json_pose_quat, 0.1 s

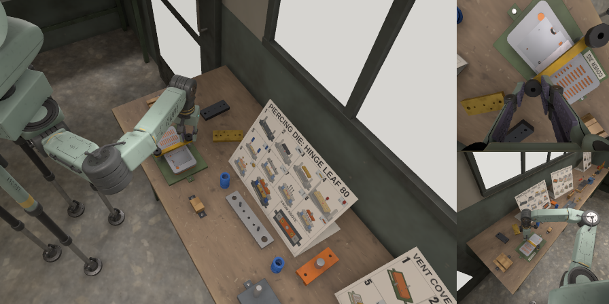R 606 209 896, 0 0 -100, -100 -6 0, 30. Base. Camera 906 -502 1892, -12 56 -82, 97 24 3
{"arm": {"position": [0.606, 0.209, 0.896], "rotation": [0.001, 0.727, -0.687, 0.001], "gripper": 0.030}, "base": [0.000, 0.000, 0.000]}

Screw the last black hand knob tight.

{"arm": {"position": [0.606, 0.210, 0.896], "gripper": 0.045}}
